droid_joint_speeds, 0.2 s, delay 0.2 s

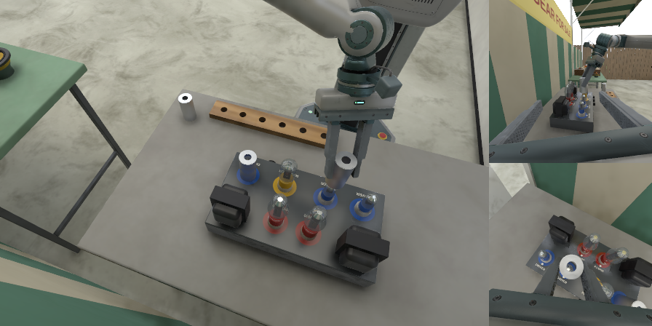R joints 101 22 -100 98 -103 65 -126, 702 5 204, 41 22 -89, 47 -88 0, 42. L joints 32 40 4 82 117 -83 125, 660 340 253, 32 -94 -7, -94 -33 11, 128. Torso joints 648. Base. Camera 1045 -39 701, -47 -25 -85, -44 90 -2

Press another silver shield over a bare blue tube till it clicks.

[-0.17, 0.00, -0.08, 0.02, -0.21, -0.10, 0.09, 0.75, 0.00, 0.00, 0.00, 0.00, 0.00, 0.00, 0.00, 0.00, 0.000, 0.000, 0.000, 0.00]
